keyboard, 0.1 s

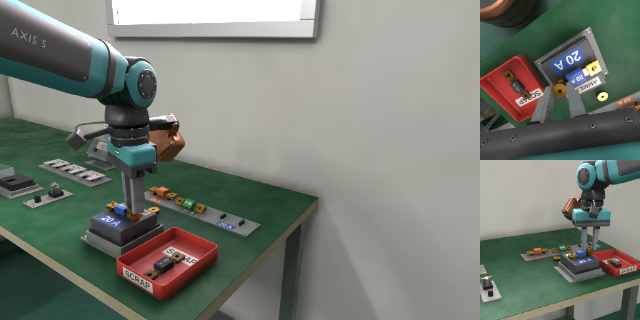R -189 272 552, 0 100 0, -64 0 77, 23. Camera 359, 1 31 95, 100 -4 0

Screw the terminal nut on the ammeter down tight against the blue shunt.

> e12 x23
